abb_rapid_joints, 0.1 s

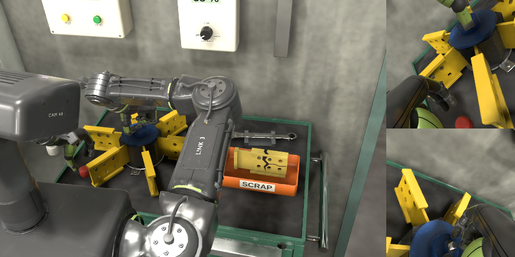R joints 104 9 -99 90 68 -94 108, 526 3 1066, 1 0 -100, 89 -46 1, 13, tips 17 27 107, 18 67 108, 6 43 74, -10 41 66, -21 39 59. L joints 97 54 -98 131 56 -70 70, 433 148 1017, 1 0 -100, -97 23 -1, 43, tips 15 -18 125, 24 -76 125, 6 -76 125, -10 -40 66, -21 -39 59. Torso joints 458. Base. Camera -324 -349 1762, 77 18 -62, 18 -98 -6
T_ROB_R: MoveAbsJ [104.1,8.5,-99.0,89.6,68.3,-94.3,107.7], vmax, fine, tool0;
T_ROB_R: g_MoveTo 13.1;
T_ROB_R: Set_thumb [17.3,27.1,106.7];
T_ROB_R: Set_index [17.6,67.1,107.9];
T_ROB_R: Set_middle [6.5,43.2,74.1];
T_ROB_R: Set_ring [-10.1,40.7,66.1];
T_ROB_R: Set_little [-21.2,39.5,59.3];
T_ROB_L: MoveAbsJ [96.5,54.2,-98.2,130.6,55.8,-69.9,70.4], vmax, fine, tool0;
T_ROB_L: g_MoveTo 42.6;
T_ROB_L: Set_thumb [14.6,-18.0,124.5];
T_ROB_L: Set_index [23.5,-75.5,125.3];
T_ROB_L: Set_middle [6.1,-75.6,124.9];
T_ROB_L: Set_ring [-9.8,-39.9,66.2];
T_ROB_L: Set_little [-21.4,-39.2,59.5];
Set_torso [458.1];
Set_base [0.0,0.0,0.0];

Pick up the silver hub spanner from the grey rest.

T_ROB_R: MoveAbsJ [105.4,8.6,-97.9,89.3,69.3,-95.4,106.6], vmax, fine, tool0;
T_ROB_R: g_MoveTo 13.9;
T_ROB_R: Set_thumb [17.3,26.2,106.7];
T_ROB_R: Set_index [17.7,67.7,108.1];
T_ROB_R: Set_middle [6.5,43.3,73.5];
T_ROB_R: Set_ring [-10.0,40.5,65.6];
T_ROB_R: Set_little [-20.9,39.5,59.4];
T_ROB_L: g_MoveTo 42.8;
T_ROB_L: Set_thumb [14.9,-17.4,124.1];
T_ROB_L: Set_index [23.5,-76.1,125.3];
T_ROB_L: Set_middle [6.6,-75.5,125.2];
T_ROB_L: Set_ring [-9.9,-40.3,65.8];
T_ROB_L: Set_little [-20.8,-39.5,59.5];
